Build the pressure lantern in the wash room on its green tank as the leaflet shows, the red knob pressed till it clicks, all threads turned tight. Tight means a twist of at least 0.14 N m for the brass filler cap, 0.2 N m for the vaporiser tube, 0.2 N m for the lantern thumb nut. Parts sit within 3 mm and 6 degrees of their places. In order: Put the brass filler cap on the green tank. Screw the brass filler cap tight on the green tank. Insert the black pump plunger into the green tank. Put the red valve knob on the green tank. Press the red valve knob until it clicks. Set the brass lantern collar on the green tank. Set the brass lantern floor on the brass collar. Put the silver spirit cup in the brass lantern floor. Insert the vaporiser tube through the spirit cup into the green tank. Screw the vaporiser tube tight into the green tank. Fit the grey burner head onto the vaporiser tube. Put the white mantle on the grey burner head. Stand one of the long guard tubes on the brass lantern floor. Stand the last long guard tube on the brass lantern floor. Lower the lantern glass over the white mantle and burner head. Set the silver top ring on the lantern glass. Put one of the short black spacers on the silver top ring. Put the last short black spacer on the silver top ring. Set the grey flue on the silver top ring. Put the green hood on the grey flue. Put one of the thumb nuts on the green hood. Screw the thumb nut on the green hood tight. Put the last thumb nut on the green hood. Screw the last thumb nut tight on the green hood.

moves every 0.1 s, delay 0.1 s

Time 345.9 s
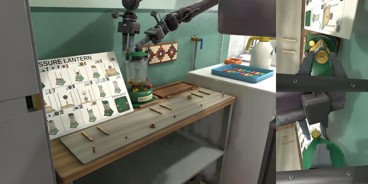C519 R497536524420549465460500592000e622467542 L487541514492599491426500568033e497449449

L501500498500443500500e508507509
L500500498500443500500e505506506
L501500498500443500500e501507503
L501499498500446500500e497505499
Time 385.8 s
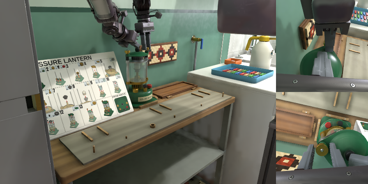C519 R510541533511599493445500416032e573454512 L499536525551549570581500441000e471476402

R503500500500464500500
R503499499500453501500
R503499500500447501500
R504500502500444500500e500494498
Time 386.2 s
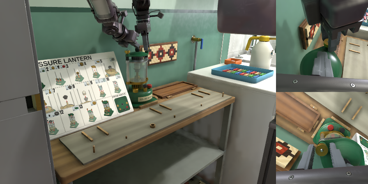C519 R510541533512599498479500402032e573450511 L499536525551549570581500441000e471476402

R503500501500443500500e502497502
R502500500500443500500e506498507
R501499500500443500500e509497509
R501499500500443500500e510497510
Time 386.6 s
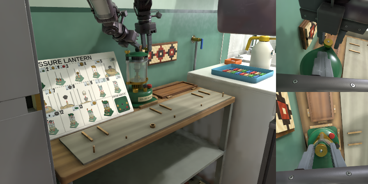C519 R511541534509599509569500428032e575446513 L499536525551549570581500441000e471476403

R501499500500443500500e512497511
R501500500499443500500e513498512
R501500500499443500500
R501499500500443501500e512496510
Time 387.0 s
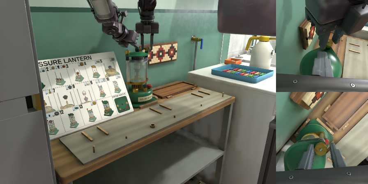C519 R511541534499599512600500507032e581444518 L499536525551549570581500441000e471476402

R501499500500443501500
R501500499500443500500
R501499499500443500500
R501499499500444500500
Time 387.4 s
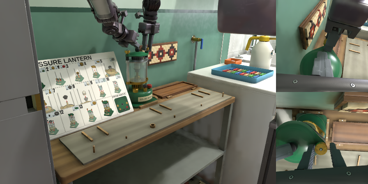C519 R510541534490599507558500581032e586440521 L499536525551549570581500441000e471476402

R501499500500445501500
R502500499499445501500e498501499
R502499499499446500500e496505499
R502500500500451500500e494508499
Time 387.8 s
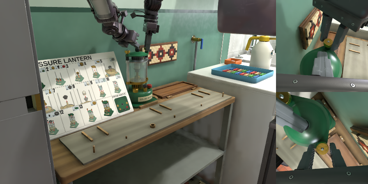C519 R510541533488599497477500597032e587437520 L499536525551549570581500441000e471476402

R502500500500457500487e494512501
R502500499500472500500
R501500499500489500500e497509502
R501499500500511501500e503515510
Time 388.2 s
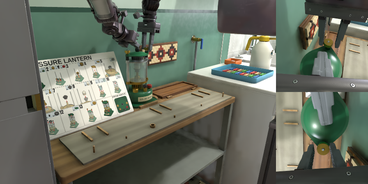C519 R510541533492599491427500568032e586440520 L499536525551549570581500441000e471476402

R503499498499530500500e507518514
R503499499500545500500
R503499499500554500500
R502499499499557500500
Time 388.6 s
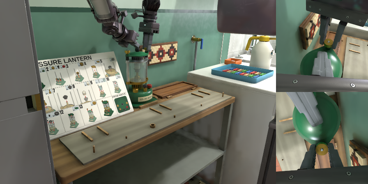C519 R510541534489599495455499589025e589445525 L499536525551549570581500441000e471476402

R502499500499558500500
R503499500499559500500
R503499500499559500500e490510496
R503499500500558500500
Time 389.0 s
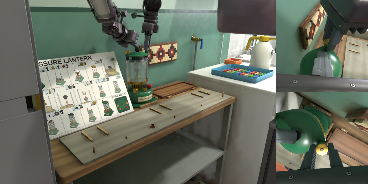C519 R510541534488599505539500592025e590451528 L499536525551549570581500441000e471476402

R503499500500557499500e484506489
R504499500500557499500e481498484
R504499500500557500500e480495482
R504499501500558499500e480499481
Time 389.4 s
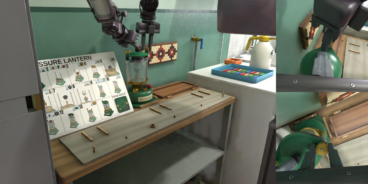C519 R510541534496599512596500528025e584452524 L499536525551549570581500441000e471476402

R505500500500558499500e479501480
R505499500501557499500e481503481
R505499500501557499500e482507482
R505499500500558499500e484508483
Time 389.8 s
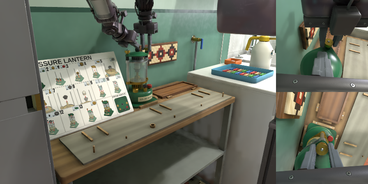C519 R510542534507599510583500444025e577451517 L499536525551549570581500441000e471476402

R505499500500557500500e486509486
R505499499500557499500e489508488
R505499499500557499500e492506491
R505499499500552499500e496505496
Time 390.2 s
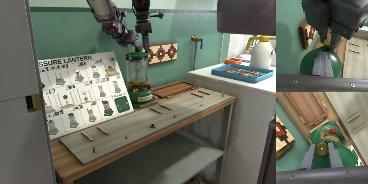C519 R510542534512599501509500400025e573453512 L499536525551549570581500441000e471476402

R505499499500544499510e498505499
R505499499500528499508e499504500
R505499499500512500500
hold
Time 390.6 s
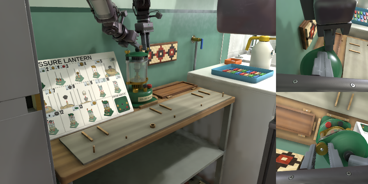C519 R510542533510599494448500415025e573454513 L499536525551549570581500441000e471476402

hold
R503499499500500500500
hold
hold
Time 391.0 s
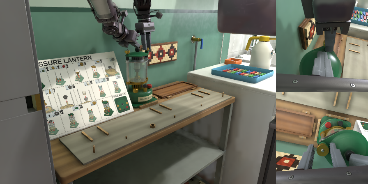C519 R511541533510599494445500416033e574453513 L500536525551549570581500441000e471476402

hold
hold
R503500500500482500500
R503500500500464500500
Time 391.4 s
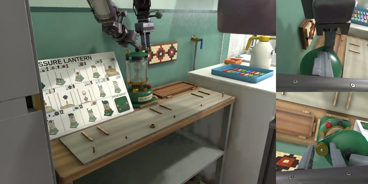C519 R511541533510599494445500416033e573454513 L499536525551549570581500441000e471476402

R503499499500453500500
R503499499500446500500
R503500501500444500500e501493498
R502500501500443500500e504499504
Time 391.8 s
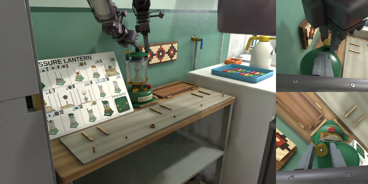C519 R511541533512599501510500401033e573448510 L499536525551549570581500441000e471476402

R502500501500443500500e508498508
R502499501500443500500e509496509
R501499500500443500500e510496510
R501499500499443500500e513497512
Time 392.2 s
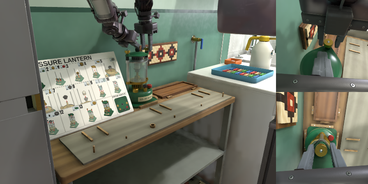C519 R511542534507599511583500444033e577446514 L499536525551549570581500441000e471476402

R501500500499443500500
R501500500500443501500e512496510
R501499499500443501500e513499512
R501499500500443500500
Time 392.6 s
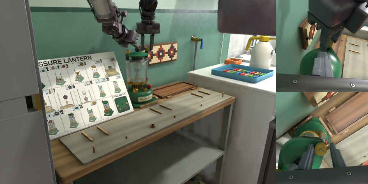C519 R511542534497599512596500529033e583443519 L499536525551549570581500441000e471477402

R500500500500443500500
R501500499500443501500
R501499499499443501500
R502499499500443500500
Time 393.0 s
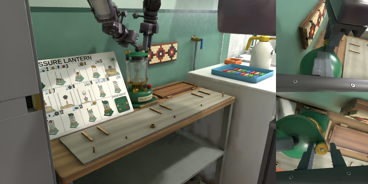C519 R510542534489599506549500587033e587439521 L499536525551549570581500441000e471476402

R502499499500444500500e496501497
R501499499500446500500e496507500
R501500500499451500500e495511501
R502500500500458500486e494512501
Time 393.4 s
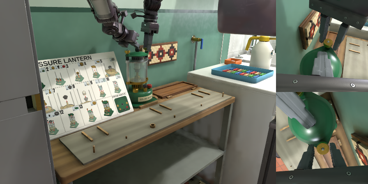C519 R510541533489599495456500590033e587438520 L499536525551549570581500441000e471477402

R502500499500473501500
R502499500500491500500e497509502
R502499500500513500500e502516510
R503499499500532500500
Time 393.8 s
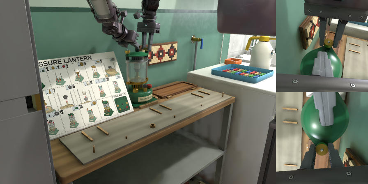C519 R510542533492599491423500564025e586441521 L499536525551549570581500441000e471476402

R503499499499546500500
R503499499499554500500
R503499499500558500500
R503499500500559499500
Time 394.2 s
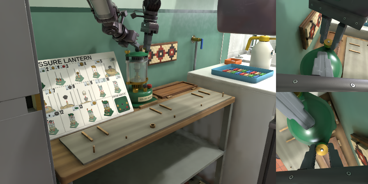C519 R510542533488599496466500594025e590447527 L499536525551549570581500441000e471476402

R503499500499558499500
R503499500500558500500
R503499500500558500500e487510493
R503499500500558500500e484502488
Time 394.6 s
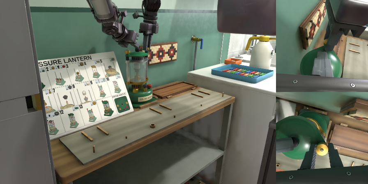C519 R510542534490599508560500580025e589452528 L499536525551549570581500441000e471476402

R504499500500557500500e481496484
R504499500500557500500e480495482
R504499500500558500500e480497481
R505499500500558499500e480500480
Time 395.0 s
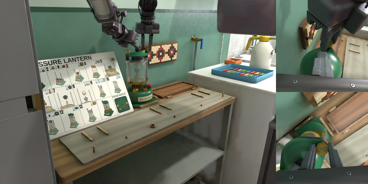C519 R510542534499599512600500504025e583451522 L499536525551549570581500441000e471476402

R505499500500558499500e481504481
R505499500500557499500e482507482
R505499500500557499500e483509483
R505499499500558499500e486509485
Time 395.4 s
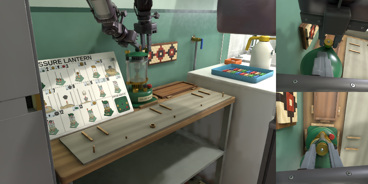C519 R510542534509599508567500426025e576451515 L499536525551549570581500441000e471476402

R505499499500558499500e489508488
R505499499500557499500e492505491
R505499499500551499500e495505495
R505499499500542499510e497507498
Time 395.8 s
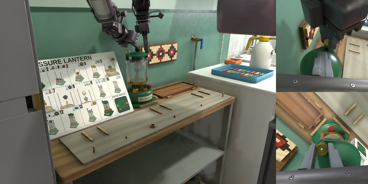C519 R510542534512599498485500401025e573453512 L499536525551549570581500441000e471476402

R505499499500527499508e498506499
R505499499500511500500
R505499499500503500500
hold
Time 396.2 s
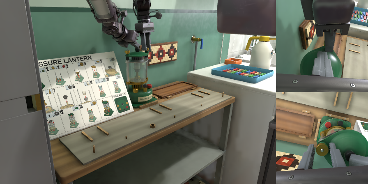C519 R511542533510599494446500416035e574454514 L499536525551549570581500441000e471476402

hold
hold
hold
hold
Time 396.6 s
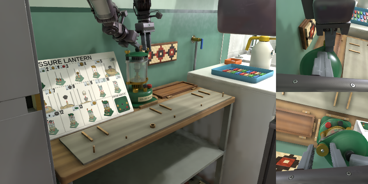C519 R511542533510599494445500416033e574454513 L499536525551549570581500441000e471476402

R503500500500483500500
R503500500500464500500
R502499499500452500500
R502499499500446500500
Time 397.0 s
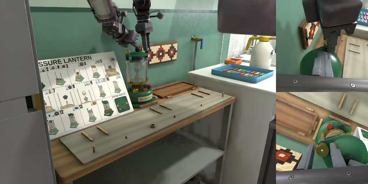C519 R511542533511599495462500408033e573452512 L499536525551549570581500441000e471476402

R503499500500444500500e501492498
R503500501500444500500e504497504
R502500501499443500500e507497507
R501500501499443500500e509497509
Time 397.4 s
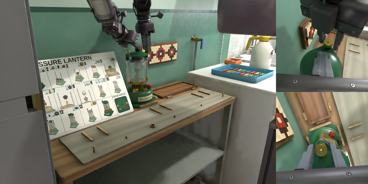C519 R511542533511599507551500414033e574447512 L499536525551549570581500441000e471476402

R501499501500443501500e510497511
R501499500500443501500e512498513
R501499499500443500500
R501500500500443500500e512497510
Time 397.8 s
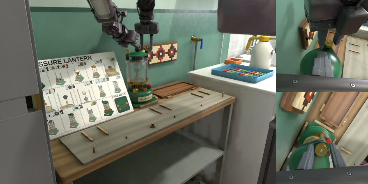C519 R511542534502599512599500485033e580445517 L499536525551549570581500441000e471476402

R501500500500443501500
R501500500499443501500e511498509
R501499500500443500500
R501499499500443500500
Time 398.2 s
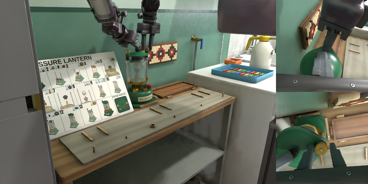C519 R510542534492599509574500567033e586442521 L499536525551549570581500441000e471476402

R501499499500443500500
R502500498500443500500
R502499499500444501500e497497496
R502499500499446501500e495503498
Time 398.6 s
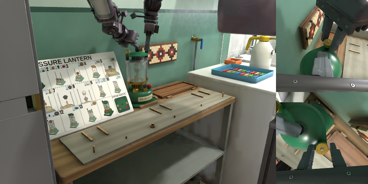C519 R510542533488599500496500600033e587438520 L499536525551549570581500441000e471476402

R501499500499451500500e494510500
R502500500500458500486e493513501
R502500499500474500500e495511501
hold
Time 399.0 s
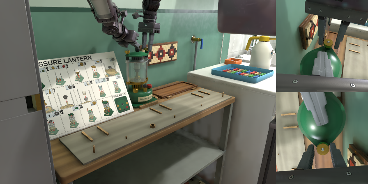C519 R510542533492599491429500571033e586440520 L499536525551549570581500441000e471476402

R501499500500513501500e503515510
R503500499500532500500
R503500499500545500500
R503500499500554500500
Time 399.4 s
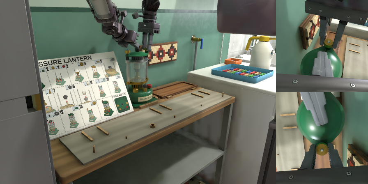C519 R510542533490599493441500580025e588444524 L499536525551549570581500441000e471476402

R503500499499558500500
R503500500499558500500
R503500500499558499500
R503500500499558499500e489511495
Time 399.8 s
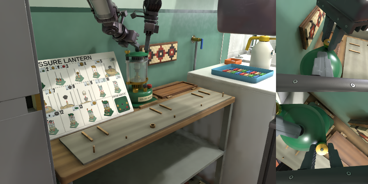C519 R510542534487599503520500598024e591449528 L499536525551549570581500441000e471476402

R503500500500558500500
R503500500500558500500e484504489
R503500500500557500500e481497484
R504500500500557499500e480498482
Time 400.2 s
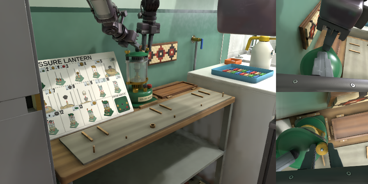C519 R510542534493599510583500555024e586452525 L499536525551549570581500441000e471476402

R504500500500557499500e480499481
R505500500500557499500e481500481
R505500500500558499500e481504481
R505500500500558499500e482505481
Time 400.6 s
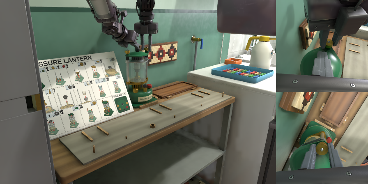C519 R510542534504599511592501461024e579451519 L499536525551549570581500441000e471476402

R505500500500557499500e484507483
R505500500500557499500e486511486
R505500499500557499500e488510488
R505500499500556499500e492508492
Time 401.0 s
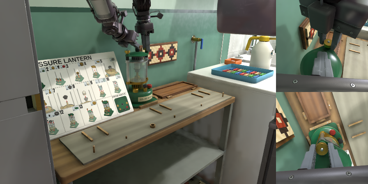C519 R510542534511599504529500404024e574453513 L499536525551549570581500441000e471476402

R505500499500551499500e496505496
R505500499500543499510e498503498
R505500499499527499508
R505500499499511499500
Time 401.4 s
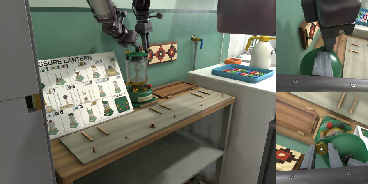C519 R510542534511599495454500411024e573453513 L499536525551549570581500441000e471476402

R505500499500503500500
hold
hold
hold
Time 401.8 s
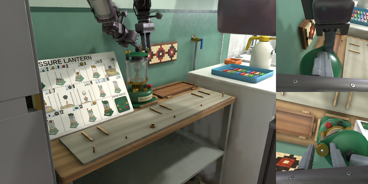C519 R511542533510599493445500417032e574454513 L499536525551549570581500441000e471476402

hold
hold
R503499499
hold
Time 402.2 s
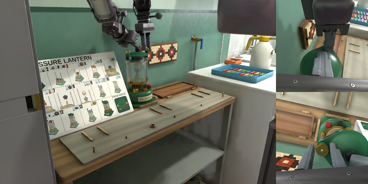C519 R511542533510599493445500416032e573454513 L499536525551549570581500441000e471476402

hold
R503500500500483500500
R502500500500464500500
R502499499500452500500
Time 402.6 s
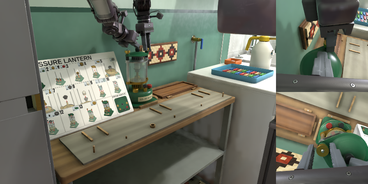C519 R511542533511599495461500408032e573453513 L499536525551549570581500441000e471476402

R503499499500446500500
R503499501500444500500e502493499
R502500502500444501500e504497504
R502501501500443500500e507497507
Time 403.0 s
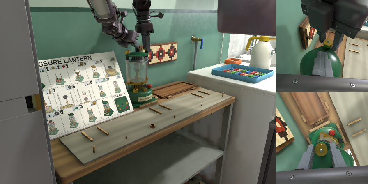C519 R511542533511599505542500409032e573448511 L499536525551549570581500441000e471476402

R502500500500443500500e508497509
R501499500500443500500e510498511
R501499500500443500500e512498512
R501499500500443500500
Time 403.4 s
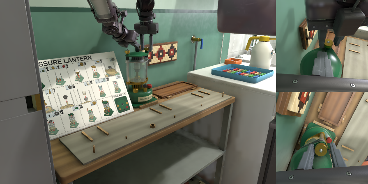C519 R511542534503599512597500474032e578446516 L499536525551549570581500441000e471476403

R501499500499443501500e513496511
R501500500499443501500e513498511
R501500500500443500500e510499508
R501499499500443500500
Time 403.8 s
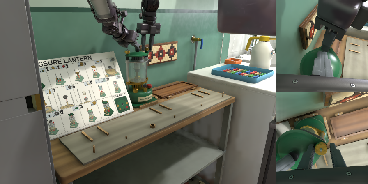C519 R510542534493599510581500558032e585443521 L499536525551549570581500441000e471476402

R501499499500443500500
R501499499500443501500
R501500499499443501500
R502499499500444500500
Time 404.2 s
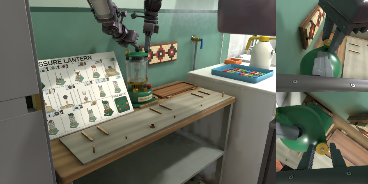C519 R510542533488599501507500600032e588439521 L499536525551549570581500441000e471476402

R502499499500446500500e494504497
R501499499500451500500e495513503
R502500500500458501487e494514503
R502500500499474501500e494511501
